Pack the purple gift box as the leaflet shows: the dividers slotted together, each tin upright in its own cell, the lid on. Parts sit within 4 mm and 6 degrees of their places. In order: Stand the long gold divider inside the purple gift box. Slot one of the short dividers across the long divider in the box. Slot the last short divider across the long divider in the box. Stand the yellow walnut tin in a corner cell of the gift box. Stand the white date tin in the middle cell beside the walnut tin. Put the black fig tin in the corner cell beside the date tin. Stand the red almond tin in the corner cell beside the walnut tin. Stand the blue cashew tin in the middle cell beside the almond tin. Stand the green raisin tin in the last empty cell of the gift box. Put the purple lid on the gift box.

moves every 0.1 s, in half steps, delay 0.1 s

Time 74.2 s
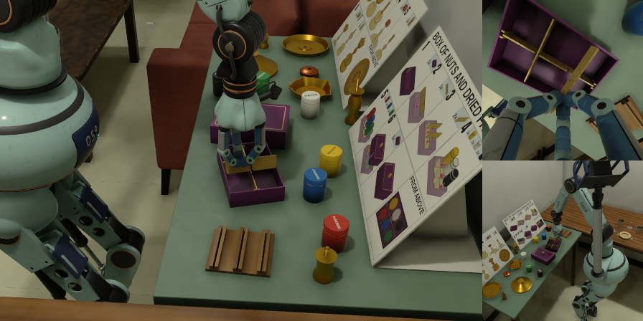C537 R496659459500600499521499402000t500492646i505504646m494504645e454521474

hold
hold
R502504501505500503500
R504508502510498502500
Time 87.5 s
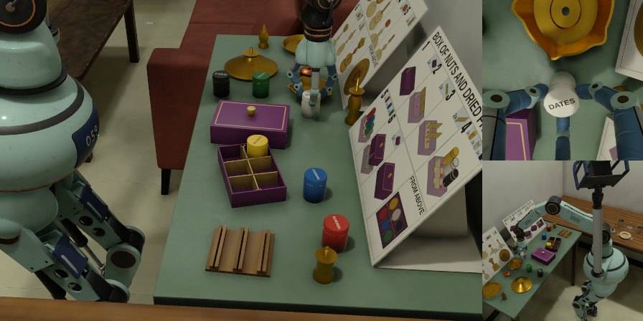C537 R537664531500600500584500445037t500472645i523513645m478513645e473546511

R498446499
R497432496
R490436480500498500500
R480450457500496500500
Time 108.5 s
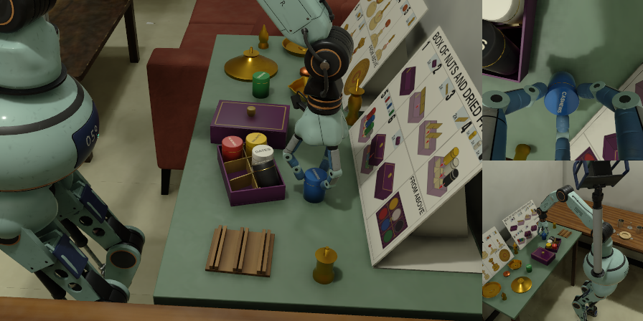C537 R533665455500600500600500494043t500470647i525515646m475515646e471542472

Rt500519492i477486488m524486488
Rt500524490i472483484m529483484
hold
Ri473485485m526485485
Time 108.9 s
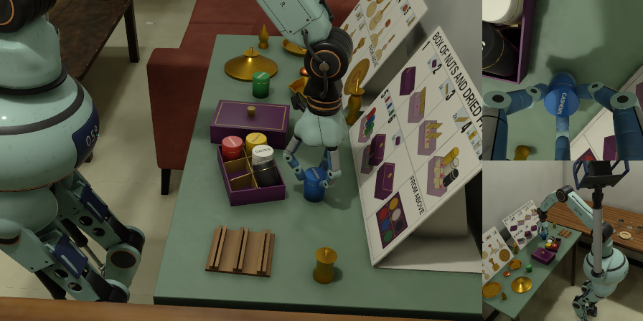C537 R533665455500600500600500494037t500472646i523513645m478513645e471542472

R500498500t500522490
R500486500
R500468500
R500446500
R497434501
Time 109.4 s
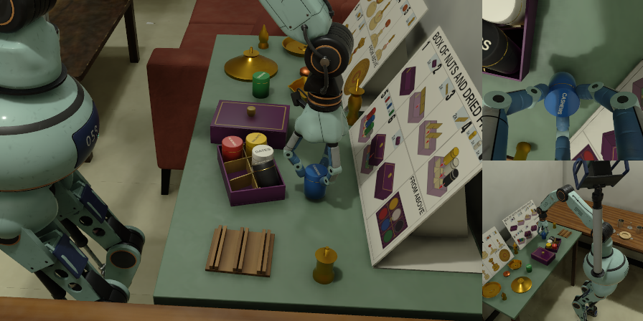C537 R533662455500600500600500494037t500473646i523513645m478513645e470540472

R482438505
R464450512
R437466521
R416480529
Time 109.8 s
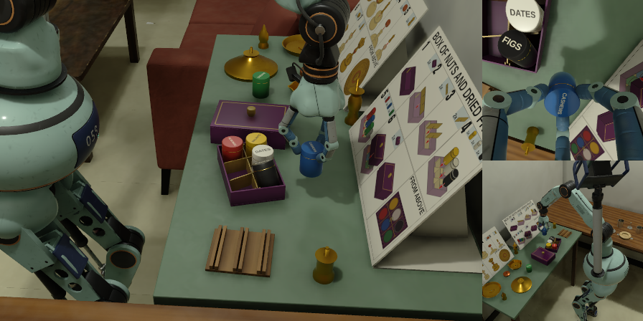C537 R529649456501600500600499494037t500473646i523513645m478513645e463530474

R400490534501500503500
R399498536
R408502532
R422504525
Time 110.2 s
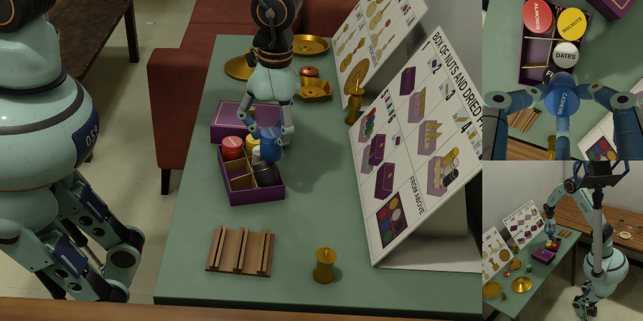C537 R508646463500600500600500494037t500473646i523513645m478513645e452518478

R445506518
R465506512499498502500
R484504506
hold
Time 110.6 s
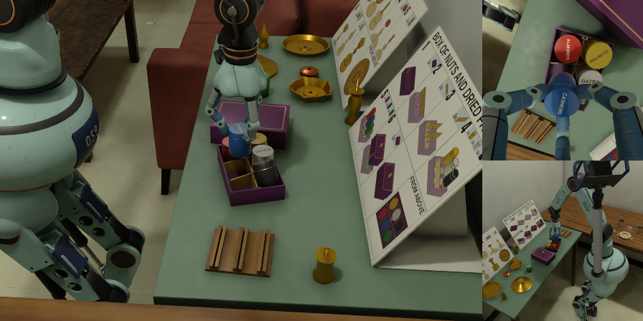C537 R495647468500600500600500495037t500473646i523513645m478513645e446513480

R500500500502500501500
hold
hold
R498516499
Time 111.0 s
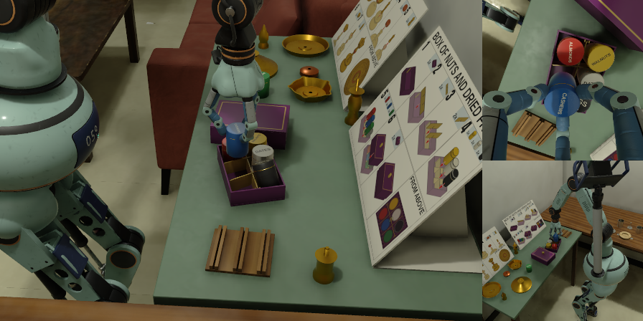C537 R495647468500600500600500495037t500473646i523513645m478513645e446513480

R498532499
R499544497
R501548498
R500548500
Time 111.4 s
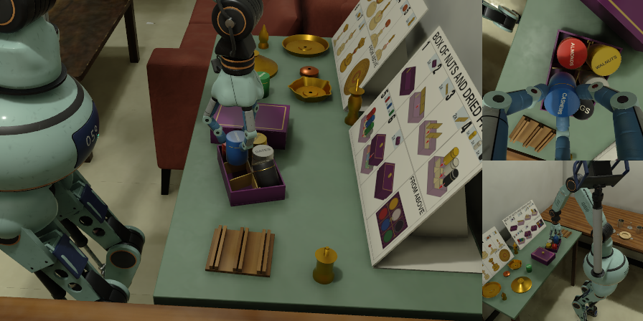C537 R494653468499600500600501495037t500473646i523513645m478513645e450516479

R499542502
R500532500
R500522500t500517493i479487490m520488490
R500514500t500506498i493496497m507496497
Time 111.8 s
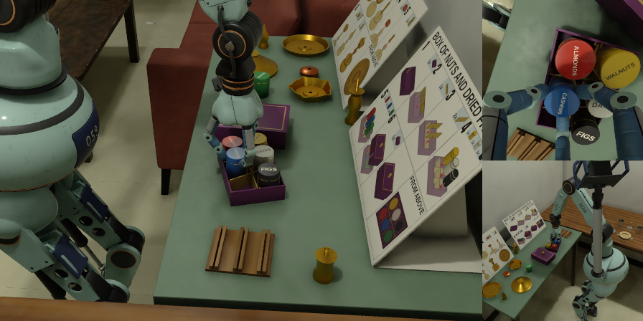C537 R494663468499600500600501495037t500473646i523513645m478513645e456522477

R500506500t500499500i501500500m499500500
Rt500497500i502502500m498501500
Rm498501500
hold
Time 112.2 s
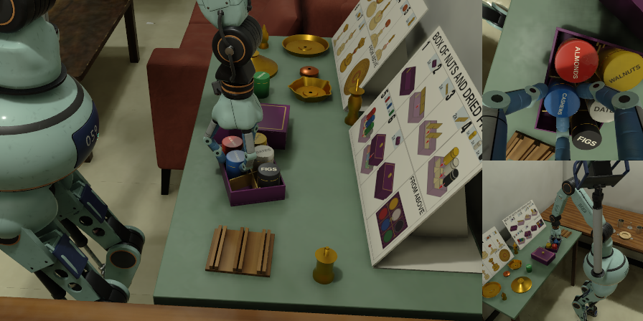C537 R494664468499600500600501495041t500471646i525514646m476514646e457523477

hold
R500484500
R499466502t500501500
R501448507i501500500m499501500
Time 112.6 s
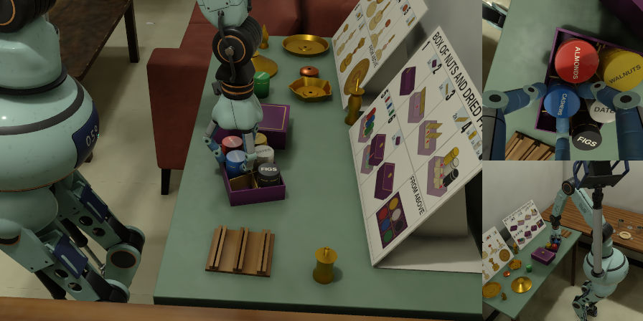C537 R494663468499600500600501495043t500469646i525515645m475515646e457522477

R502442519t500494500i506503500m494504500
R506450547t500492501i508504501m492504501
R514466578
R518484602t500496501m496502501
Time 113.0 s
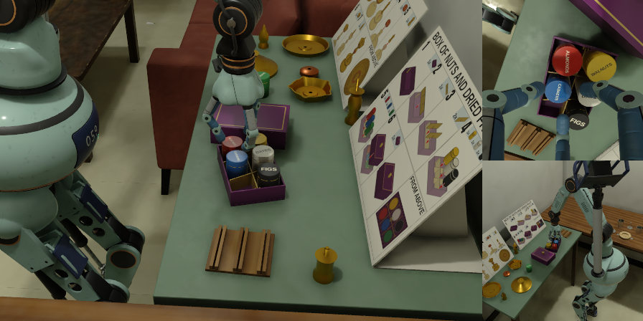C537 R495652473500600500600500495053t500465646i529517646m471517646e449515482

R520496611t500498500i502501500
R520500618
R520500618
R520500618501502498500
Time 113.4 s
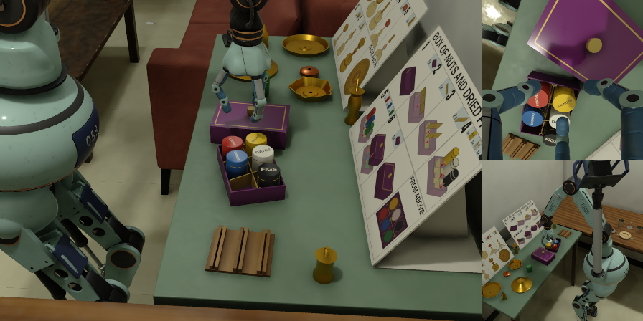C537 R499650496499600500600501495061t500461647i533519646m467519647e450515493

R520500616
R520500618
R520502618
R520504616
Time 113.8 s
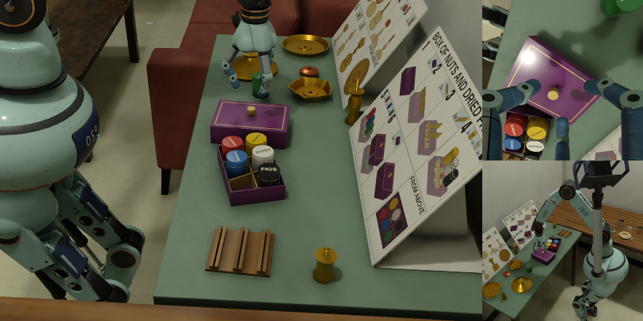C537 R503650522500600499600500494061t500461646i533519646m467519647e452518505

R521506614
R518516602
R515526585
R511526561
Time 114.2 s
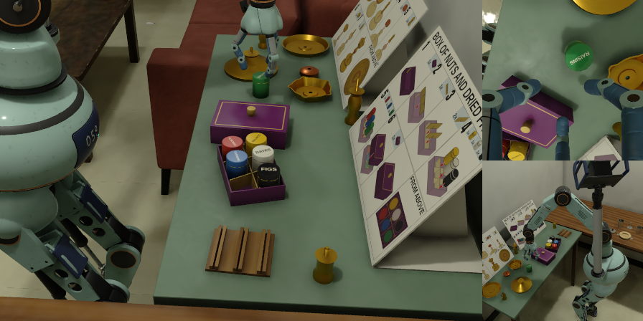C537 R507651546500600499600500494061t500461646i533519646m467519647e456525517

R507520537
R503510517
R500504504
hold
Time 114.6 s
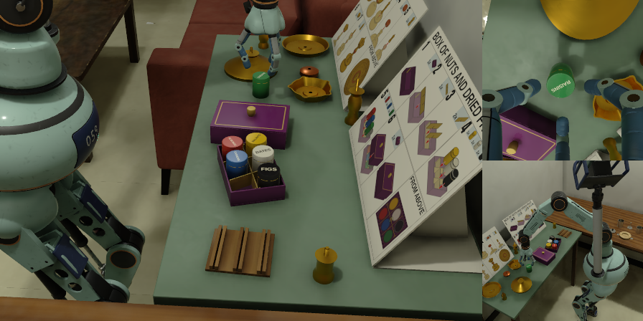C537 R509656555500600499600500494061t500461646i533519646m467519647e458530523

hold
R496510503t500505500i496498500m505497500
R493522506
R496530505t500505500i496498500m504498500
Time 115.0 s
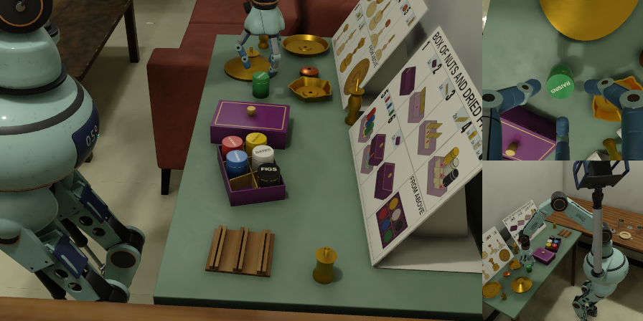C537 R508657556500600500600500494060t500462646i533519646m467519647e458530523

R499532502i497498500m504498499
R500528500t500510497i487492496m513492495
R500520500501500498500t500505500i497498500m504497500
R500512500i498498501m499500501
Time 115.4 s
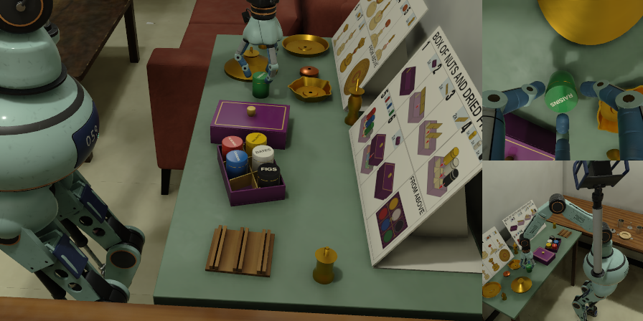C537 R508663556500600500600500494045t500468646i527516646m475515646e461534525

Rt500504499i496497499m504498499
R500502500t500513495i483490492m517491492
Rt500521491i473485485m527485485
Rt500521491i473485485
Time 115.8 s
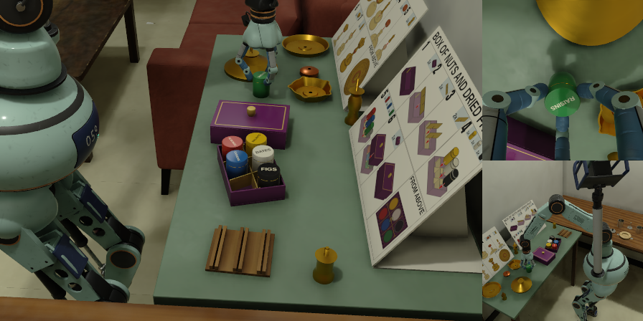C537 R508665556501600500600499494039t500472646i524514645m477513645e461535525

Rt500520491
R500496500
R500482500
R500464500
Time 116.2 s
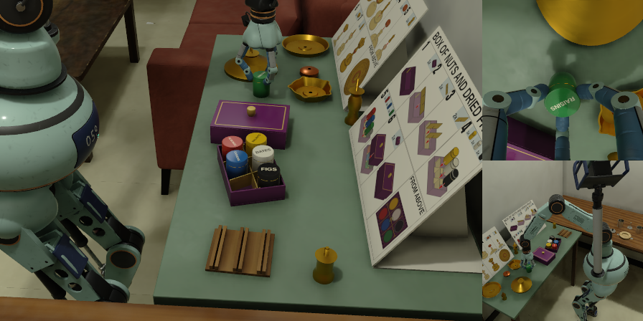C537 R508665556501600500600499494037t500473645i523514645m478513645e461535525

R498440499
R498426495
R498432472
R495448445
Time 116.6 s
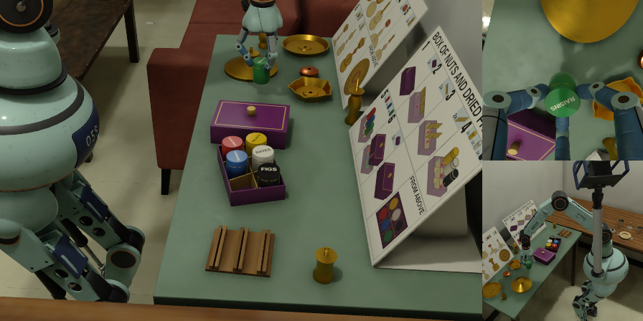C537 R508653556501600500600499494037t500473645i523514645m478513645e456527522

R492468414
R490486391
R487496379499500502500
R487498379
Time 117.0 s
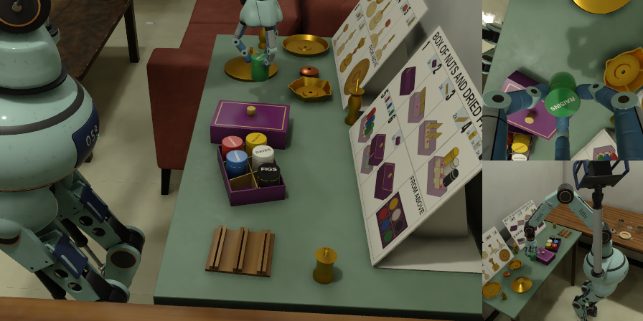C537 R506645539501600501600499494037t500473645i523514645m478513645e451519511

R487500379
R486500380
R487500379
R487500377
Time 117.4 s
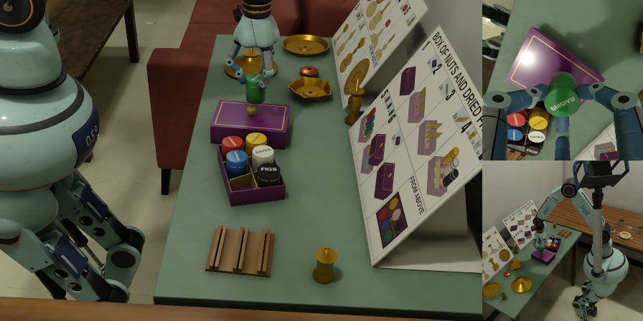C537 R503645512500600501600500494037t500473645i523514645m478513645e449515499

R487500377i474484485m524487487
R487500379
R487500379497498501500
R488500379
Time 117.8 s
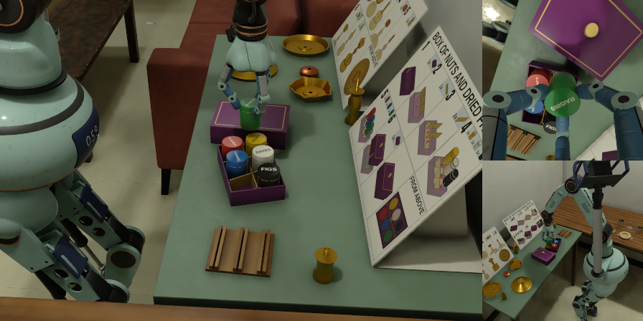C537 R500645485500600501600500494037t500473645i523514645m478513645e447513487

R490502389
R491506403
R492512432
R496514458
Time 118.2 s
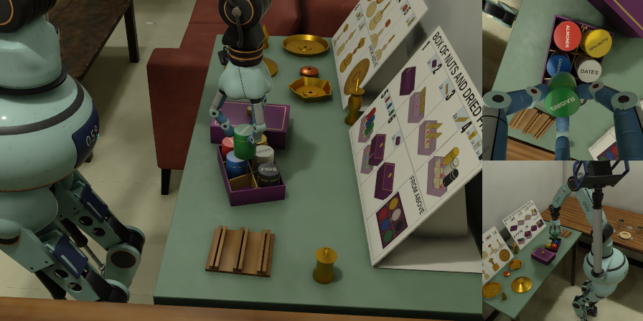C537 R498646461500600501600500495037t500473645i523514645m478513645e447514477

R500508480
hold
hold
hold
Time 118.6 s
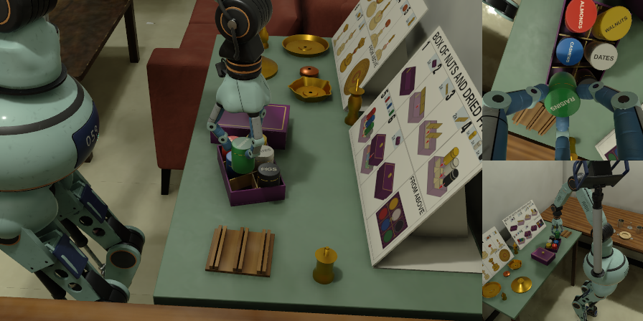C537 R498648455500600500600500495037t500473645i523514645m478513645e448515474

R498514499
R497530496
R499544497
R500548500
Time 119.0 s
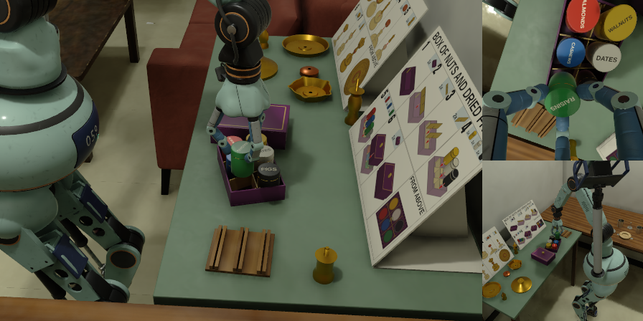C537 R497651455500600500600500495037t500473645i523514645m478513645e450517473

R500546500m524488488
R500542500
R496540503
R496534505t500514495i483487492m521488490
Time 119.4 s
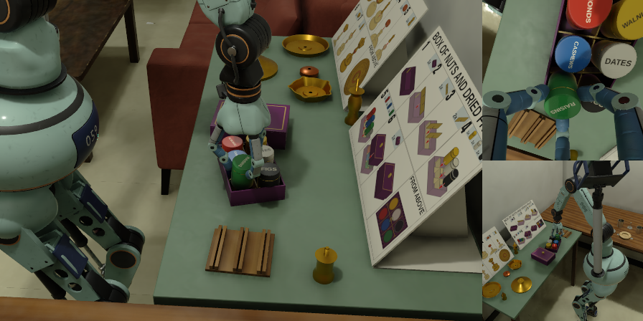C537 R498659454500600500600500495037t500474645i520516644m476513645e455522471

R498524504t500505499i495494499m509496497
R498520504t500499500i503499501m502501499
Ri504499501m502502499
hold
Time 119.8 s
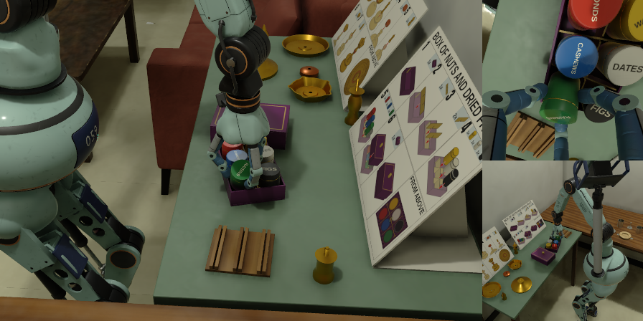C537 R497664454500600500600500495041t500471646i520518644m474513647e457525470

hold
Ri500498500
R500500500502500501500m502499499
R498498499508500502500m503499499
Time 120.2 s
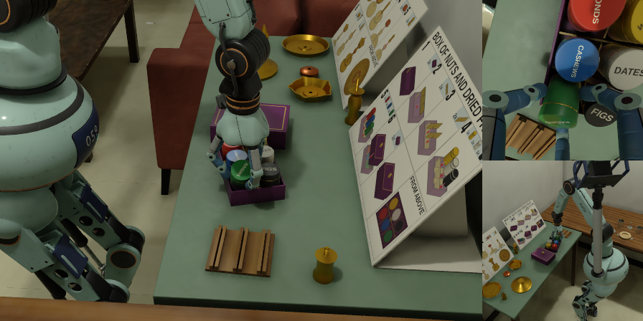C537 R497664455500600500600500495044t500470645i523518645m473515646e458525470

R499494497515500501500t500502499i499498500
R500492496522500501500
R501490494528500502500i499498499m503498499
R502490492530500501500
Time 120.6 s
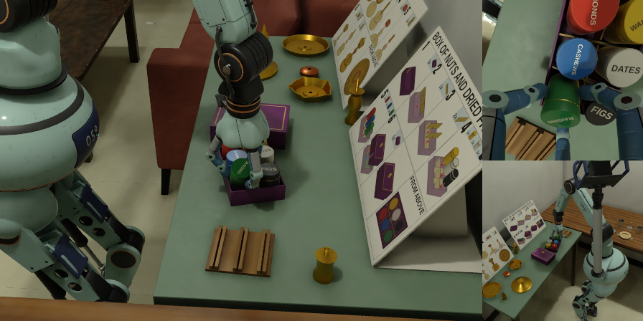C537 R497663455499599510600502495043t500471645i523517645m475515646e457526467

R502490492532500502500i498498499
R500490491532500502500
R500492491530500501500t500502499
R499494493524500500500
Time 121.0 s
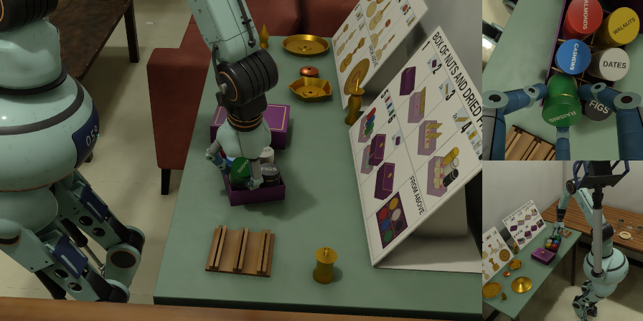C537 R497661454497594533600504496042t500471645i523516644m475515645e457529459

R500496496517500501500m502498499
R501498498510500502500i498499500
Rt500503500
hold
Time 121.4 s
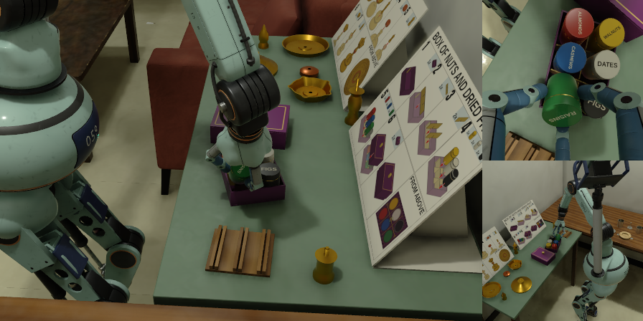C537 R497660453496589545600506497041t500471644i523516645m475514645e458533454

hold
Ri497499499
Rt500503500i497496500m504497499
Rt500511497i487490495m515491494
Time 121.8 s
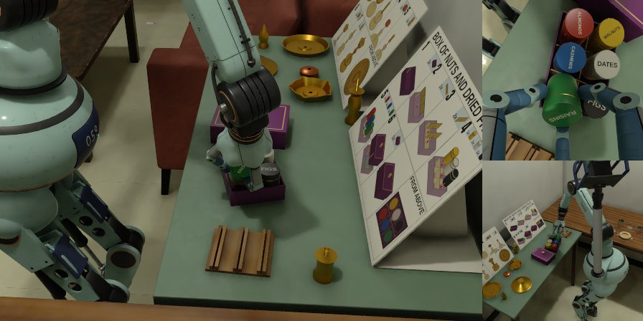C537 R497660453496589546600506497041t500471645i523516645m475514645e458533454

Rt500519492i478484488m525486487
Rt500522491i475484486m526485486
R498496499m524486487
R500486496
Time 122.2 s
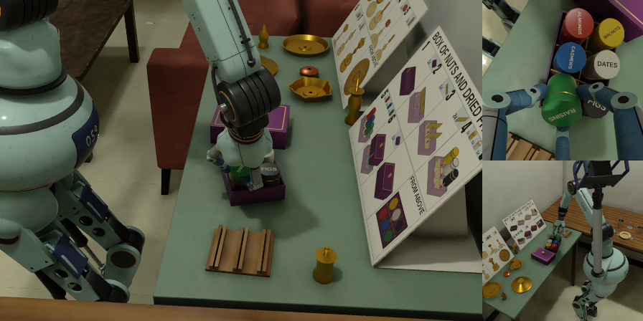C537 R497660453496589546600506497037t500472646i522514645m478513645e458533454

R502474490498500499500
R505464485488500497500
R512460479478500496500
R534466470468500494500
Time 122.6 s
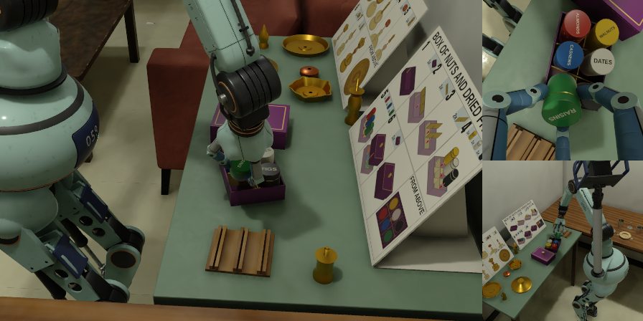C537 R498655451498591542600504496037t500472646i522514645m478513645e455529456

R555480459458500491500
R566502458453500491500
R568526459451500490500
R556550467451500490500
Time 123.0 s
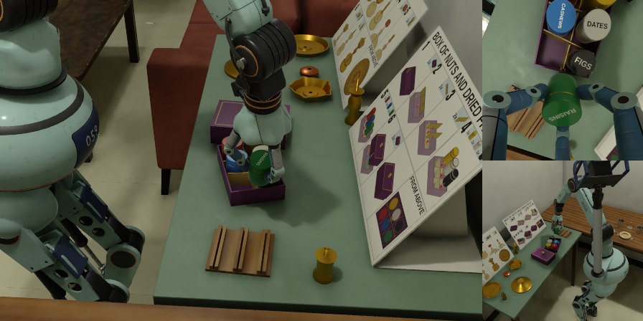C537 R508651442503599515600498496037t500472646i522514645m478513645e454525462

R540562477456500490500
R527554489471500491500
R516536494487500494500t500521490m522485487
R506520496495500497500
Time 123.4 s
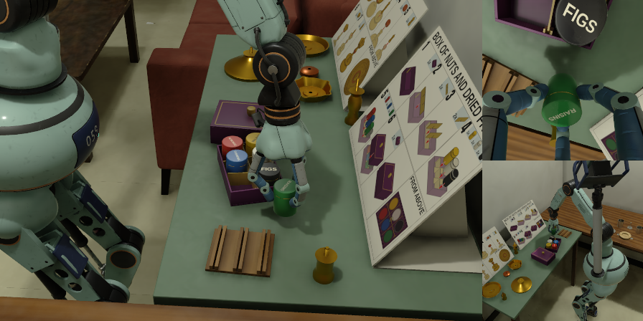C537 R518662436509599486600490498037t500472646i522514645m478513645e462532466

hold
hold
hold
R500500500
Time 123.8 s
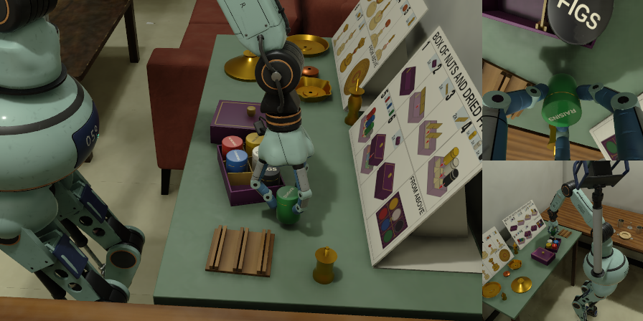C537 R518665435510598484599489498037t500472645i522514645m478513645e463533466

R500502500499500502500
R500510500502500505500
R501516498506500507500
R501518498506500505500
R500518500503500504500t500515494i482489491m516489493
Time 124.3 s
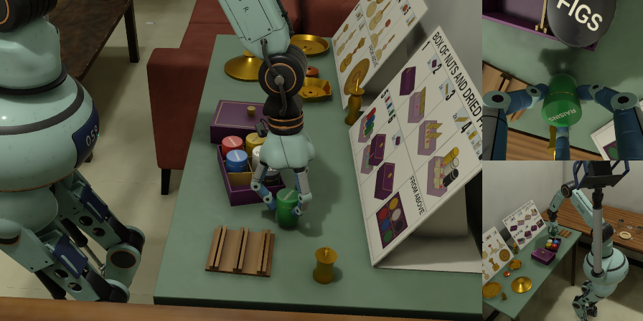C537 R518667435507599485600492498037t500472645i522514645m478513645e465535465

Rt500504498i494497498m505497498
Rt500499500i501501500m499501500
R500500500t500497500i503502500m498502500
Rt500495500i506503500m496503500
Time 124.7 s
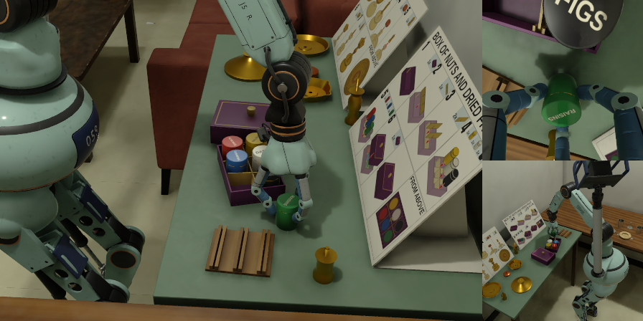C537 R518669435506599487600494498040t500471645i523515645m476513645e466537465

Rt500490501i510504501m491505501
Rt500492501
Rt500496501
Rt500499500
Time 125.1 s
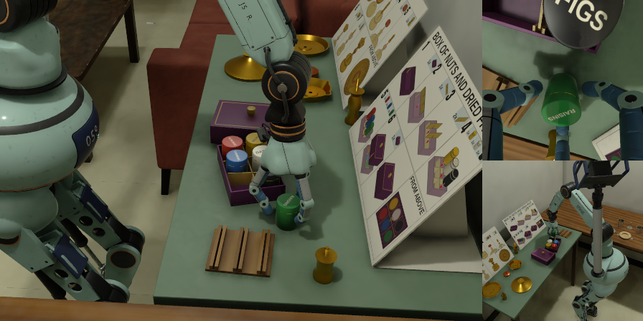C537 R518669435506599487600494498057t500462646i531519646m469518646e466537465

hold
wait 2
R500486500
R500468500
R500450500502500501500
